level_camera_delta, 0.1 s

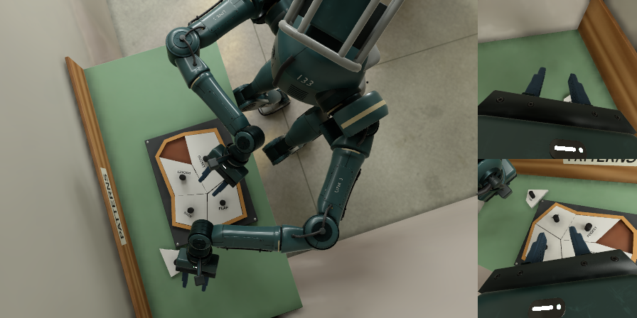R -72 1020 42, -53 66 -53, -70 0 71, 46. L -116 1063 -245, -15 65 -75, -98 0 19, 46. Base. Camera 1154, 1 99 11, 100 -1 0

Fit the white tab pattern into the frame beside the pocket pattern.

R470489543500497501500 L479506521500486500500 B500500500
